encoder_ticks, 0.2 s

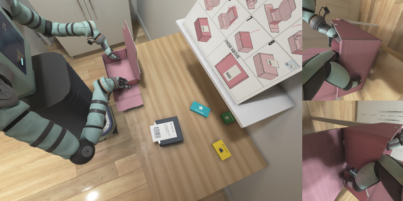R joints 31 43 -55 115 31 -61 -22, 451 -106 758, 74 -20 -65, -1 95 -30, 0, tips 14 26 103, 17 36 103, 5 36 103. L joints 13 27 -24 114 60 -67 -51, 446 106 773, 60 -1 -80, 1 100 0, 18, tips 13 -27 103, 18 -58 105, 3 -57 105. Torso joints 229. Base. Camera 418 -537 1506, 15 36 -92, 93 -36 1
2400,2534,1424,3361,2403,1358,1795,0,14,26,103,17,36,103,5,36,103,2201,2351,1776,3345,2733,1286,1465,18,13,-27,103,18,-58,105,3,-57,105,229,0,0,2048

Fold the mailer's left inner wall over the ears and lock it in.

2395,2532,1424,3361,2388,1362,1794,0,11,46,95,16,23,95,4,34,102,2202,2352,1777,3344,2732,1285,1466,3,14,-39,99,17,-48,102,3,-51,103,228,0,0,2048
